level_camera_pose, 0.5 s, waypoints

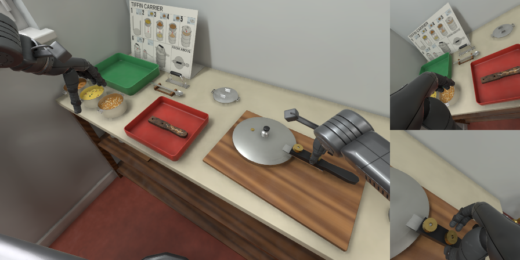R 322 492 323, 1 100 -1, 69 0 72, 35, tips 14 22 124, 24 72 125, 6 72 126, -10 40 66, -21 39 59. L -309 316 429, 0 100 0, -22 0 -97, 96, tips 15 12 123, 21 -106 124, 4 -106 125, -13 -107 122, -28 -104 102. Base. Camera 1368, -5 75 67, 100 7 0
R581623331501600499569500572035t500500500i500500500m500500500r500500500l500500500 L423579357500600500478500403096t500500500i500500500m500500500r500500500l500500500 B500500500

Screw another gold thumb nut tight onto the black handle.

R581623331500600500489500599036i500501500m500501500
